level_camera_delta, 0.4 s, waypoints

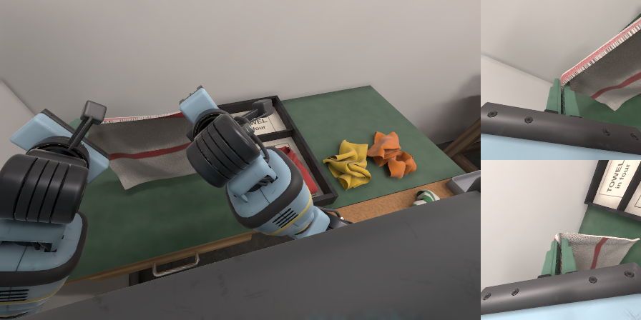R -72 293 365, -24 39 89, 54 82 -21, 5. L -305 290 303, -40 34 85, 50 86 -11, 3. Base. Head -15 52. Camera 1398, 0 79 61, 100 0 0

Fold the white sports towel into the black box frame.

R502529491497500499499 L503529492498500499498
